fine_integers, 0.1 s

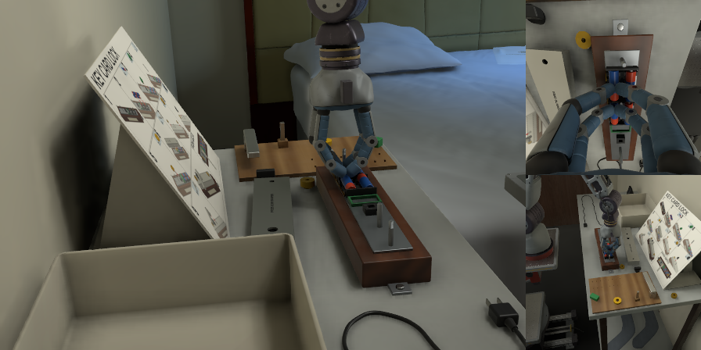R 672 -103 865, 0 9 -100, -100 0 0, 0, tips 18 -4 145, 18 10 146, -18 8 146, -18 -6 145. Camera 855 799 1205, -6 -93 -36, -99 9 -5
67230,-10317,86519,-21705,21746,975,0,1831,-431,14549,1842,977,14552,-1842,769,14587,-1842,-564,14549

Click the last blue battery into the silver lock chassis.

67020,-10616,88514,-21527,21790,1096,3853,1832,-3144,14692,1842,3175,14649,-1842,3155,14688,-1842,-3139,14652
